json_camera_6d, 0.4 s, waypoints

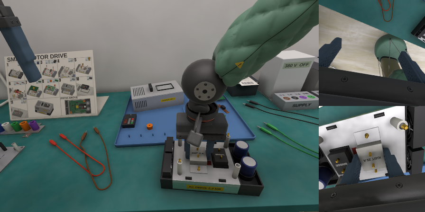R 103 128 420, 7 84 53, -99 0 14, 42. L -250 -41 228, 7 85 53, 98 -15 10, 110. Camera 1251, -7 -85 -53
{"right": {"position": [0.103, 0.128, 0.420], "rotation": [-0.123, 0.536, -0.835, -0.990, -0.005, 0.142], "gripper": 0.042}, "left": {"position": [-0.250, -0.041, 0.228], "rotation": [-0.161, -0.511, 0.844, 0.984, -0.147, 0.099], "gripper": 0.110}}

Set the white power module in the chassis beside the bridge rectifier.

{"right": {"position": [0.103, 0.130, 0.420], "rotation": [-0.123, 0.536, -0.836, -0.990, -0.002, 0.144], "gripper": 0.057}, "left": {"position": [-0.250, -0.041, 0.229], "rotation": [-0.161, -0.511, 0.845, 0.984, -0.147, 0.098], "gripper": 0.110}}
